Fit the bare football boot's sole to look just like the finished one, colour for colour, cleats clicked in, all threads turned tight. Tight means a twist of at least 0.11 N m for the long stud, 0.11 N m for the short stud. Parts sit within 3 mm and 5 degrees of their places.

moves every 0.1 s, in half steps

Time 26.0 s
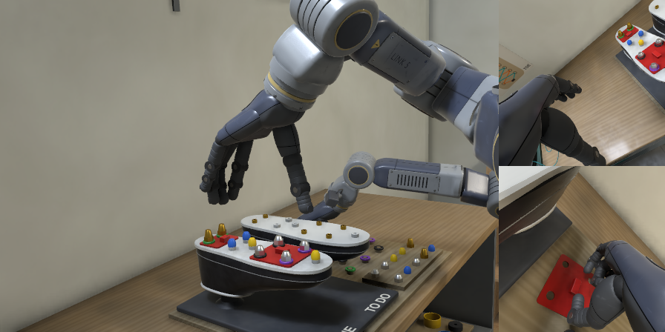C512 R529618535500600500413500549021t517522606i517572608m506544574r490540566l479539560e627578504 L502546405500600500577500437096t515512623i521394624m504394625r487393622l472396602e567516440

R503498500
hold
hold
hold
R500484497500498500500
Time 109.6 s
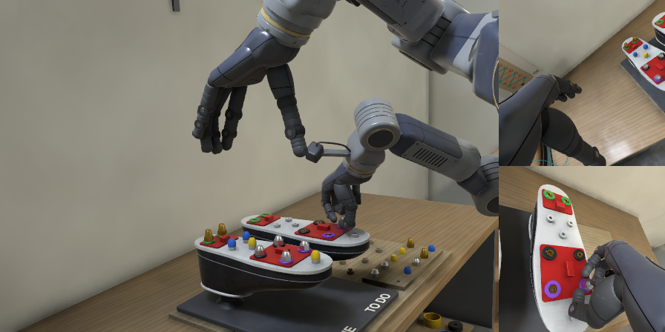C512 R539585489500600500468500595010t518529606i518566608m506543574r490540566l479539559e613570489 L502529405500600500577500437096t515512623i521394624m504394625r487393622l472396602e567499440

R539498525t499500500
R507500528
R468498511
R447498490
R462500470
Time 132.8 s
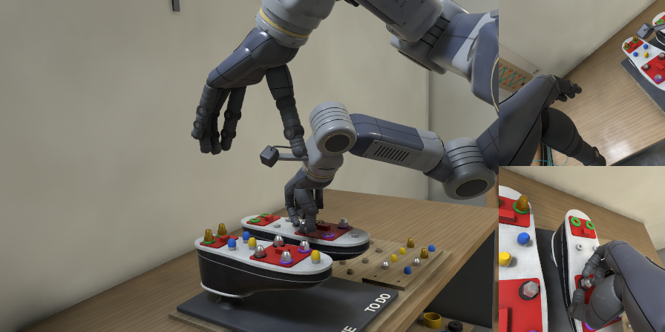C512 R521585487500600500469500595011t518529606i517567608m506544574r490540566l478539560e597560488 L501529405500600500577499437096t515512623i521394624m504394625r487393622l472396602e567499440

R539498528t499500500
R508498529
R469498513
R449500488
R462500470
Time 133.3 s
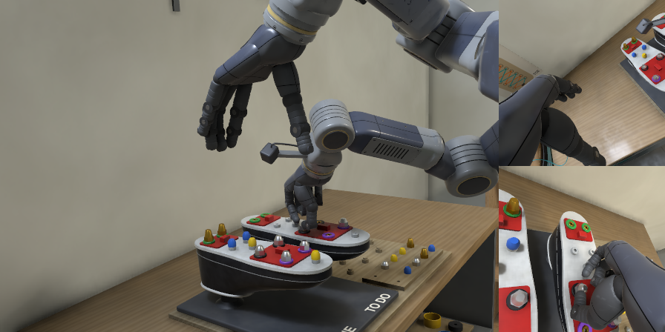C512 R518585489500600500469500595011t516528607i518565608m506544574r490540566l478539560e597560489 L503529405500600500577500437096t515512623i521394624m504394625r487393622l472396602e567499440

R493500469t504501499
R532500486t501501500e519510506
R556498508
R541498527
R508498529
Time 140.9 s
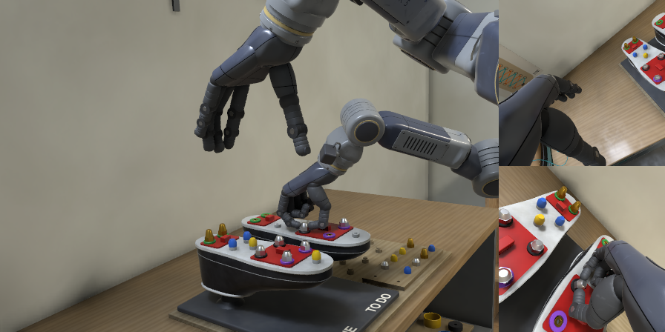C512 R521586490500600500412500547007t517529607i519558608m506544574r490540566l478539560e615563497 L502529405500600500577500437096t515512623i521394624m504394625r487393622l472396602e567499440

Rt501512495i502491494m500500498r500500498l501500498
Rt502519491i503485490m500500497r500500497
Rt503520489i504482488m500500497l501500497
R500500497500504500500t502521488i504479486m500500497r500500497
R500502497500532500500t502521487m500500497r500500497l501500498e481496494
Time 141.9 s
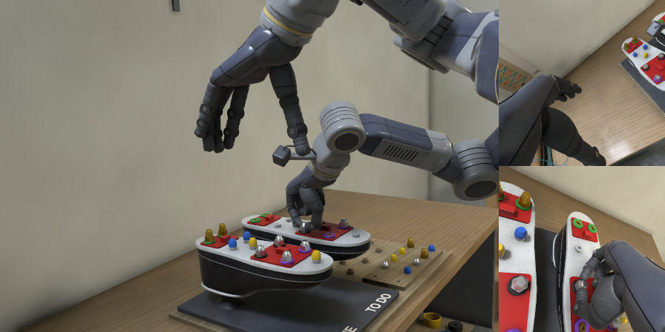C512 R521586489500600500465500594004t514532607i518558609m507544566r490540559l479540554e600561490 L502529405500600500577500437096t515512623i521394624m504394625r487393622l472396602e567499440

R504502496501548499500m500500497l500501498
R504502496
Rt509521486m500501498r499501499l500501499
hold
R501498499500500500500
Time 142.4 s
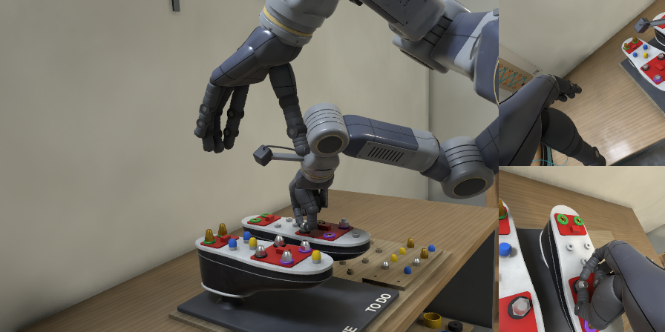C512 R521586489500600500484500599004t512533607i519559609m507545563r490541557l478541552e595560487 L502529405500600500577500437096t515512623i521394624m504394625r487393622l472396602e567499440

Rr500502499l500501499
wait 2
Rt509519488i504482487
Rt504508496i501492496
Rt500499500i500501500
Rt500498500i500502500
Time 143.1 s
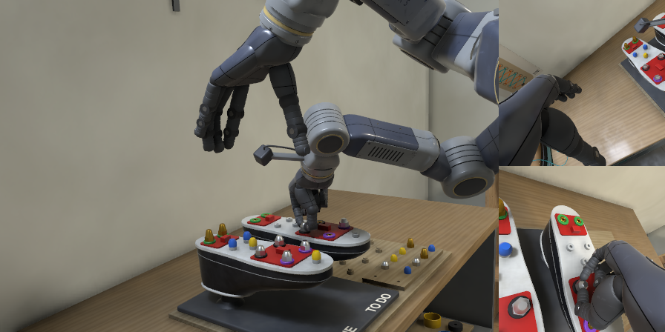C512 R521586489500600500484500599004t512532608i518559609m507545562r490543556l478542551e595560487 L502529405500600500577500437096t515512623i521394624m504394625r487393622l472396602e567499440

Rt500496501i500503500
Rt500495501i500504500
Rt502495499i499508499m500499504r500500503l500500502
Rt504498499i499506499m500499506r500498506l501498505
Rt504499499m500500506r500499504l501497506
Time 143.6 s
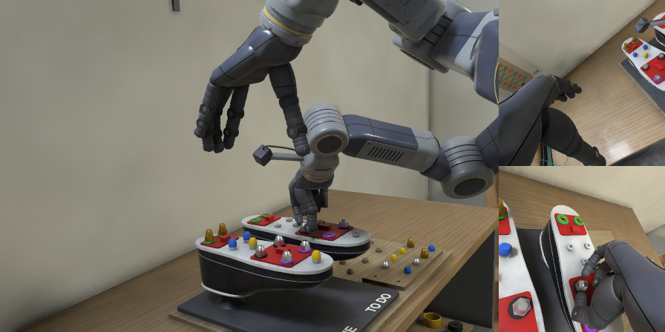C512 R521586489500600500484500599014t514526607i518567608m507544566r490543559l478542553e595560487 L502529405500600500577500437096t515512623i521394624m504394625r487393622l472396602e567499440

Rm500500506r500498505l500499503
R504498498t502500499m500500506r500499504l500500502
R508484500500496500500r500498503l500500502
R517466505500486500500r500500502
R541464524500468500500r500500502
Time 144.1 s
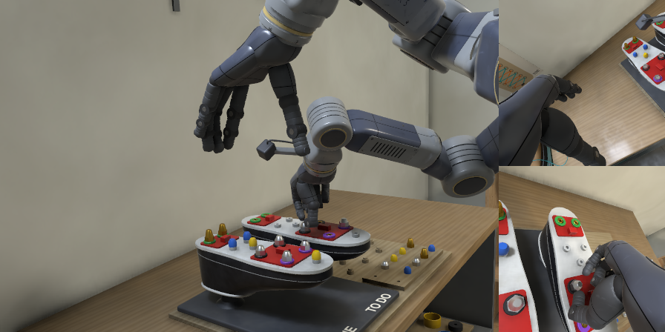C512 R522582490500600500480500598015t517526606i517568608m507544574r490540564l478540558e596559489 L502529405500600500577500437096t515512623i521394624m504394625r487393622l472396602e567499440

R571476541500452500500l501500501
R592500554499442499500e628538541
R597522557499438499500e650544523
R596542555500438500500l500499501e657548492
R590554553500438500500e649546465
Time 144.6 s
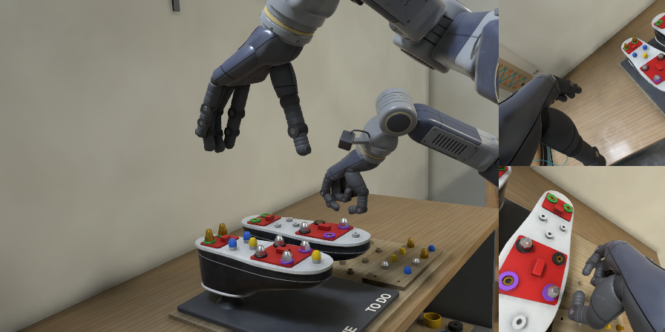C512 R545585503500600500433500574015t517526606i517568608m507544574r490540566l479539559e631570495 L503529405500600500577500437096t515512623i521394624m504394625r487393622l472396602e567499440

R581566547500438500500e631536446
R574576544501438499500e608524444
R564584537501440499500e582510455
R549588529500442500500e557500473
R532576518500456500500e532498489
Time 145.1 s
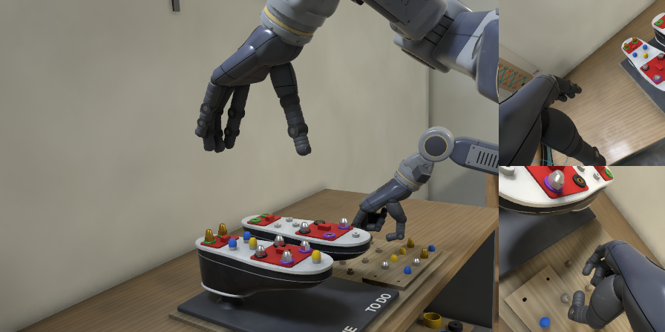C512 R563606514500600500403500526015t517526606i517568608m507544574r490540566l478539560e658576483 L502529405500600500577500437096t515512623i521394624m504394625r487393622l472396602e567499440

R516558509500474500500e514498497
R504534501501488499500
hold
R501500496
hold
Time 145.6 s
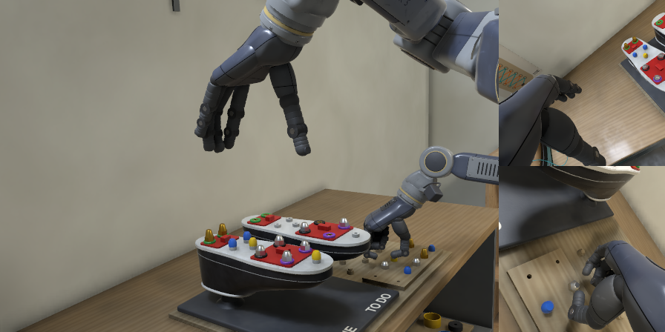C512 R565614515500600500401500514015t517526606i517568608m507544574r490540566l478539560e660575482 L502529405500600500577500437096t515512623i521394624m504394625r487393622l472396602e567499440

hold
R500506497
R500516497
R500520497
R500520497
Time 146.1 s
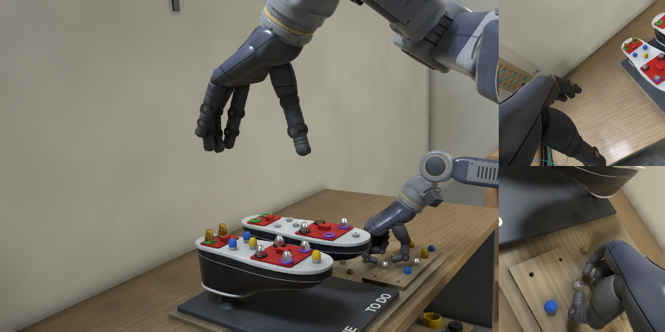C512 R565617515501600500401501514015t517526606i517568608m507544574r490540566l478539560e660576481 L502529405500600500577500437096t515512623i521394624m504394625r487393622l472396602e567499440

R500514497
R501508499
R501504499
hold
Ri500499500
hold
Rt500502500i500497500
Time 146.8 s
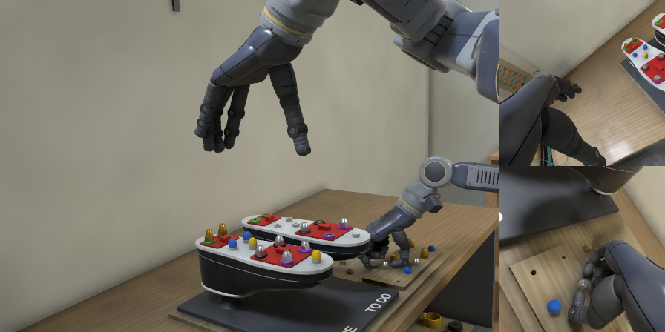C512 R565620515500600500401500514014t517526606i517567608m507544574r490540566l478539560e659577480 L502529405500600500577500437096t515512623i521394624m504394625r487393622l472396602e567499440

Rt500505500i500495500
hold
Ri500495500
Rt500502500i500495500
Rt500502500
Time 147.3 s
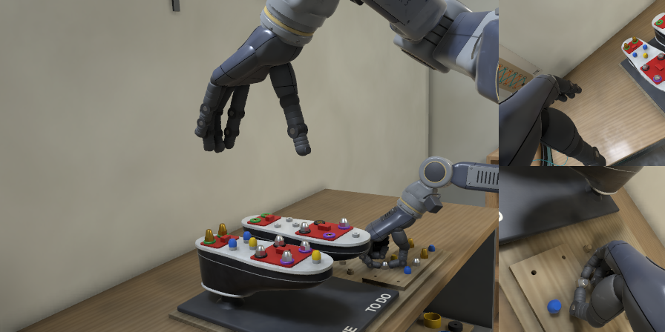C512 R565620515500600500401500514006t517531606i518560608m507544574r490540566l478539560e659577480 L502529405500600500577500437096t515512623i521394624m504394625r487393622l472396602e567499440

Rt501500500i500500501
Rt500501499i500498499r500500499
Rt501504497i501495497m500500497r500500497l501501498
Rt500506496i501493496
Rt500505498m500500497r500500497l501501497
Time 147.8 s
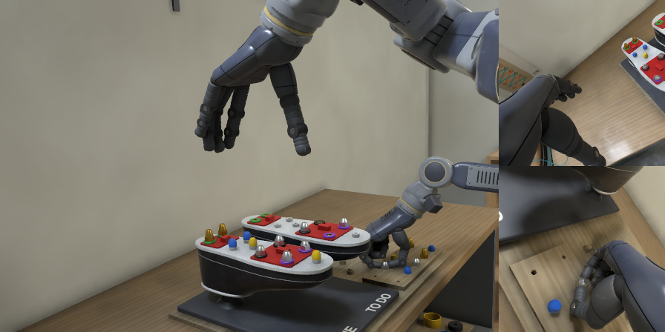C512 R565620515501600500401501514004t518532606i518560607m507544571r490540563l479540558e659577480 L502529405500600500577500437096t515512623i521394624m504394625r487393622l472396602e567499440

R500480497500498500500t500507498i501492497m500500497r500500497
R500454497m500500497r500500497l500500498
R494422492501486501500m500500497r500500497l500500498
R486400482500470500500m500500497r500500497l500500498e496458570
R475394471500462500500e481446586
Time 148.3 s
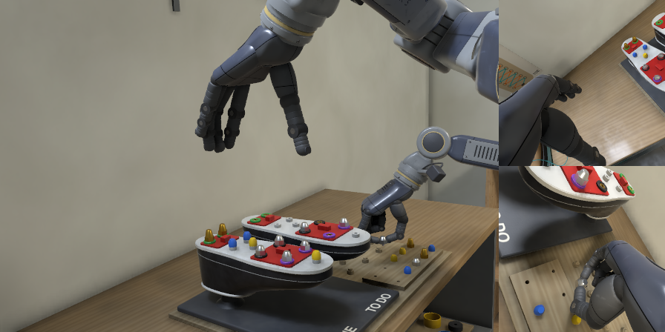C512 R563602513500600501400500499004t518533606i518559608m507544567r490540559l479540554e659572488 L502529405500600500577500437096t515512623i521394624m504394625r487393622l472396602e567499440

R460396458500460500500m500500497r500501497l500501498e462444582
R444406443499460501500e442446575
R435420432499460501500
R429438424500460500500m500501498r499501499l500501498
R423452418500458500500
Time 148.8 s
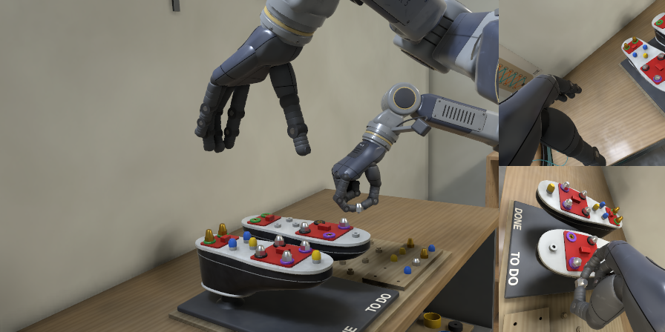C512 R546580496500600501408500461004t518533607i518559608m507545563r490542557l478541551e643558507 L502529405500600500577500437096t515512623i521394624m504394625r487393622l472396602e567499440

R421472417500460500500
R424494420500464500500r500502499e408472508
R444516440499472501500e435486497
R469532466499482501500
R488528484
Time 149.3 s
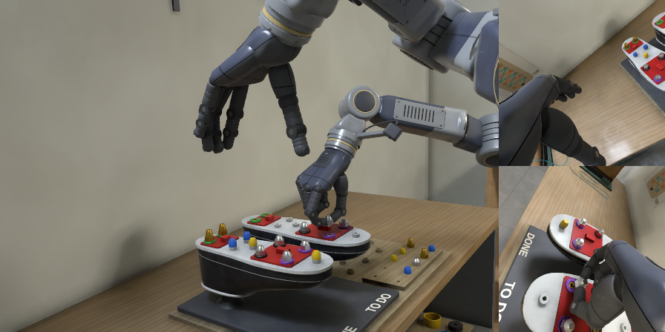C512 R531583481501600500421500438005t518533607i518559608m507545563r490543556l478542551e623552509 L502529405500600500577500437096t515512623i521394624m504394625r487393622l472396602e567499440

hold
hold
hold
R501504499
R501510499
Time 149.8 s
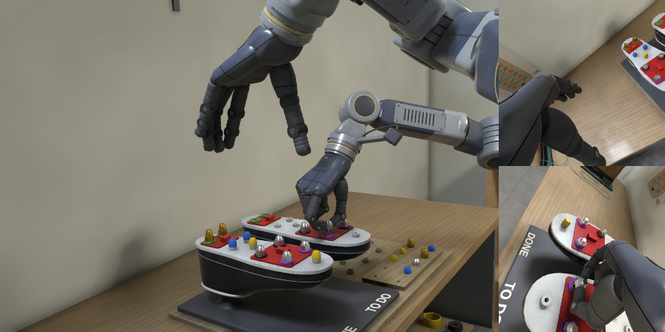C512 R531584481500600500421500438005t518533607i518559608m507545563r490543556l478542551e623553508 L502529405500600500577500437096t515512623i521394624m504394625r487393622l472396602e567499440

R503512497
R503508497
R501504499
R501504499500504500500
R501502499500524500500i502492495
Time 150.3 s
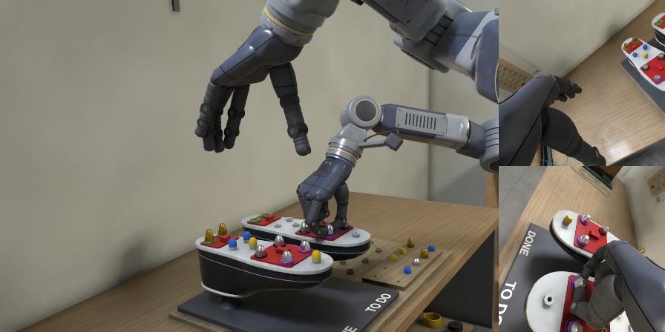C512 R531586481500600500419500441005t518533607i518559608m507545563r490543556l478542551e623555508 L502529405500600500577500437096t515512623i521394624m504394625r487393622l472396602e567499440

R501502499500548500500
R503502500500564500500
R504500498501570499500
R504500498501568499500e504518487
R503500497500560500500
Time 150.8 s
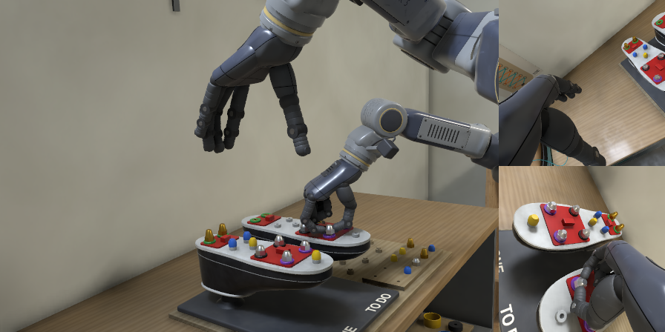C512 R531586481500600500400500496005t518533607i519559608m507545563r490543556l478542551e628560504 L502529405500600500577500437096t515512623i521394624m504394625r487393622l472396602e567499440

R503500497500536500500
hold
hold
Rt500505498i500494497
Rt500502499i500498499
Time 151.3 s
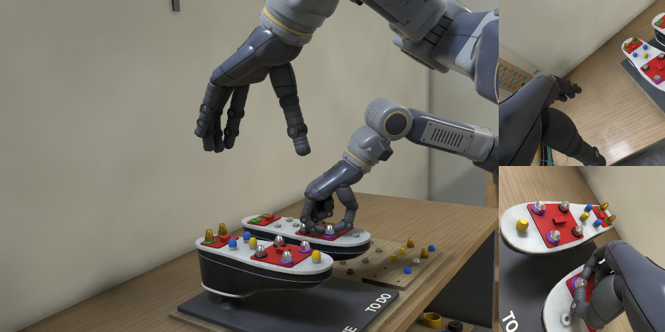C512 R531586481500600500400500506005t517533607i518559608m507545563r490543556l478542551e627562503 L502529405500600500577500437096t515512623i521394624m504394625r487393622l472396602e567499440

Rt500499500i500501500
Rt500498500i501502500
Rt500496501i500503500
Rt500496501i500503500
Rt500498500i500503500m500500501
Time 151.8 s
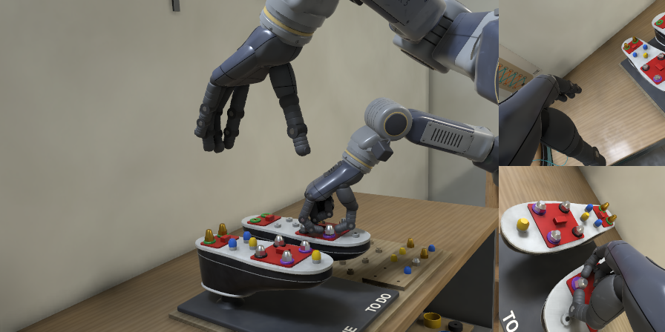C512 R531586481500600500400500506011t517528607i519563608m507545563r490543556l478542551e627562503 L502529405500600500577500437096t515512623i521394624m504394625r487393622l472396602e567499440

Rt500500499i499502500m500499505r500499502l500499501
Rm500499506r500498506l501498505
R501492499501492501500m500500506r500498504l500498504
R503488494501484501500m500500506r500498506l501498504
R505492483500488500500m499499505r500499505l501499505
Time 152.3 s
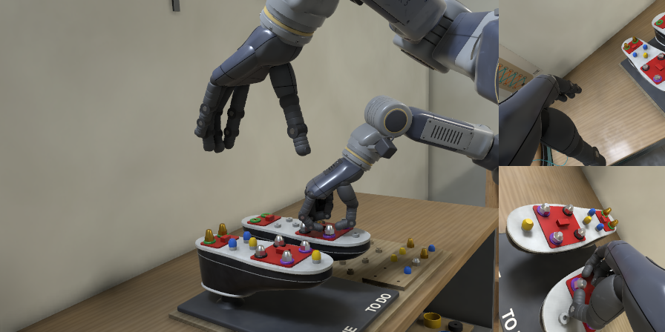C512 R532585480500600500400500499011t517529606i518565608m507544571r490540562l478539556e627561504 L502529405500600500577500437096t515512623i521394624m504394625r487393622l472396602e567499440

R507498471r500499505l501500504
R512500478m500500502r500500502
R514498494r500500501
R510498525e516492509
R501500550
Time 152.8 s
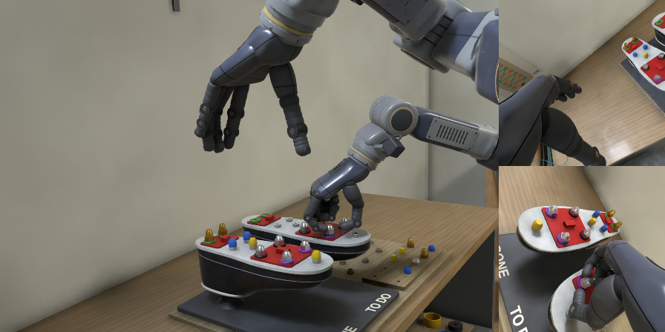C512 R534585480500600500400500498012t517529606i518567609m506544574r490540566l479539559e629561504 L502529404500600500577500437096t515512623i521394624m504394625r487393622l472396602e567499440

R484500545
R472500513i500498499
R479498473
R496498448
R518498451
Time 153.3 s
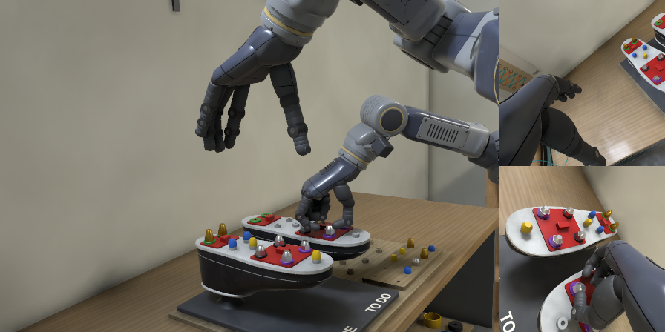C512 R530585479500600500400500498011t516528607i518565607m507544574r490540566l479539559e625560504 L503529405500600500577500437096t515512623i521394624m504394625r487393622l472396602e567499440

R529500478t504502499
R522500523
R509500549
R503500544e512490511
R504500520t499500500
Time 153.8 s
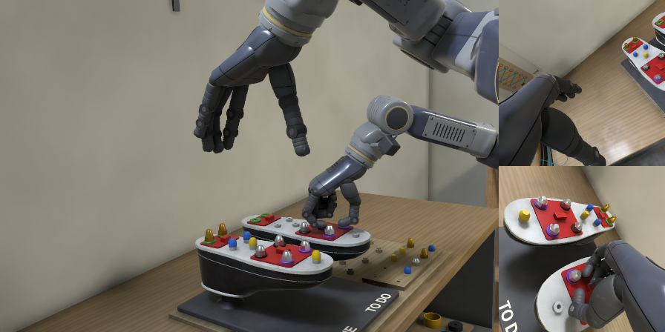C512 R534585485500600500400500499010t518529606i518565608m507544574r490540566l479539559e630560504 L502529405500600500577500437096t515512623i521394624m504394625r487393622l472396602e567499440

hold
hold
hold
hold
R500500497
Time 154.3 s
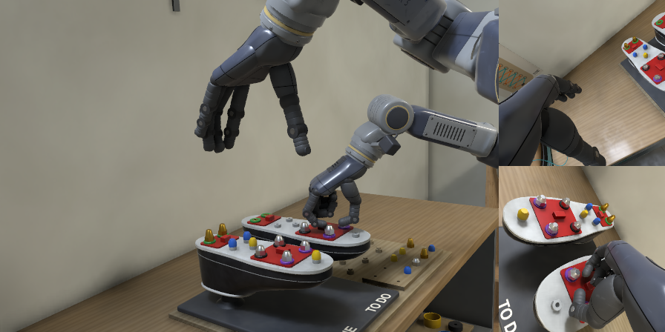C512 R534585485500600500400500499010t517529606i518565607m507544574r490540566l479539559e631560505 L502529405500600500577500437096t515512623i521394624m504394625r487393622l472396602e567499440

R500500497
hold
hold
R483498495
R468498490
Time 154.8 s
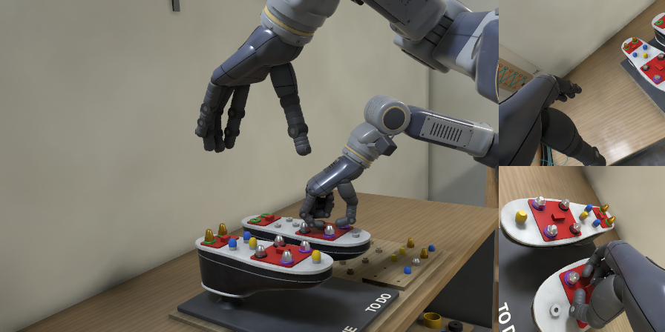C512 R531585484500600500400500499010t517529606i518565607m507544574r490540566l479539559e629560505 L503529405500600500577500437096t515512623i521394624m504394625r487393622l472396602e567499440

R476498467
R495500446
R518500451t504501500
R529502475t506502499
R521500522e529500507
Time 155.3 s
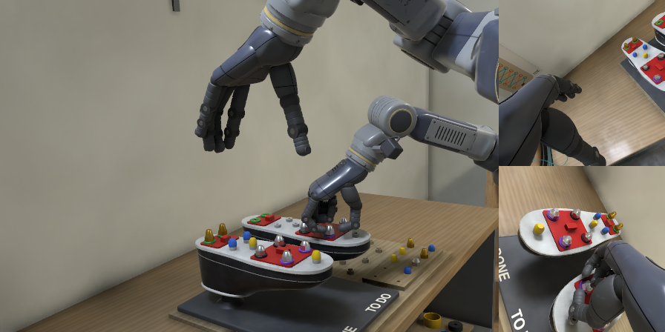C512 R533585477500600500400500498011t518529606i518565607m507544574r490540566l479539559e627561503 L502529404500600500577500437096t515512623i521394624m504394625r487393622l472396602e567499440

R506500549t500501500
R486500542t499500500
R472500513i500499500
R478498471
R496498445
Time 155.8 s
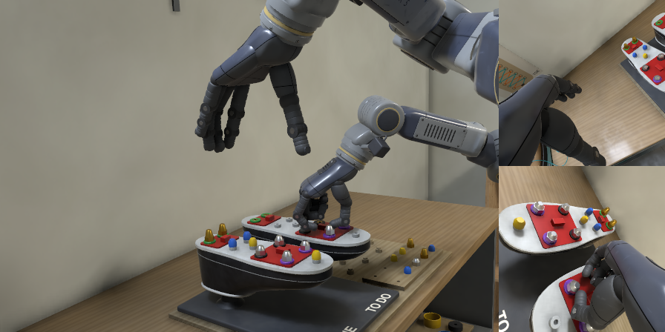C512 R529585482500600501400500499011t512528607i518565608m507544574r490540566l479539559e625559505 L502529405500600500577500437096t515512623i521394624m504394625r487393622l472396602e567499440

R518498448t503501500
R529500472t507502499
R521500522t502501499
R506500549e520490510
R486500542e496482513
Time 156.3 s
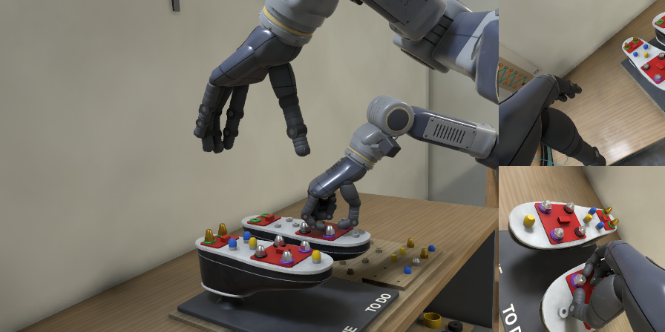C512 R533585483500600500400500499010t518529606i518566608m507544574r490540566l479539559e629561504 L502529404500600500577500437096t515512623i521394624m504394625r487393622l472396602e567499440

R472500513
R478498471
R496498445
R518498448
R529500472t506501499
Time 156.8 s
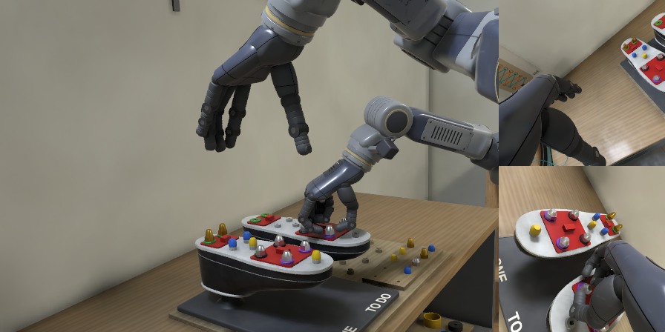C512 R532585477500600500400500499011t517529606i518565608m507544574r490540566l479539559e626560504 L503529405500600500577500437096t515512623i521394624m504394625r487393622l472396602e567499440

R521500522t501500500
R505500551
R485500540
R474500511
R478498471e470490503
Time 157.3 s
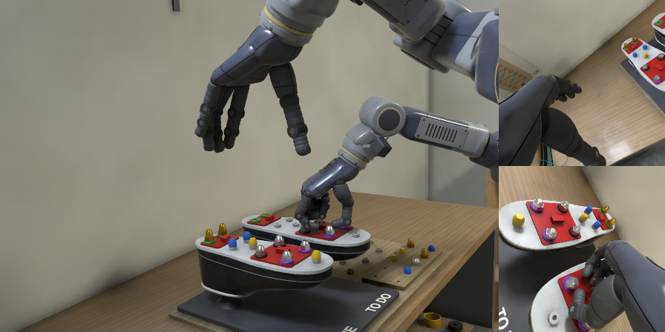C512 R530585484500600500400500499011t517528606i518565608m507544574r490540566l479539559e627560505 L502529405500600500577500437096t515512623i521394624m504394625r487393622l472396602e567499440

R495496446
R518498448
R529500472t506502499
R522500520t502501500
R505500551t500501500
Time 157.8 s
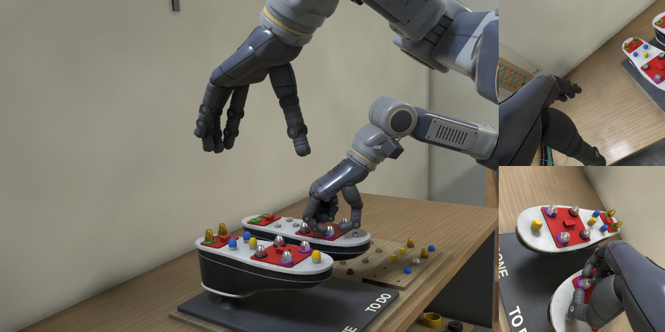C512 R533585480500600500400500498011t518529607i518567608m507544574r490540566l479539559e629561504 L502529404500600500577500437096t515512623i521394624m504394625r487393622l472396602e567499440

R486500542t499500500
R472500513
R478498471
R496498445
R518498448e503506494
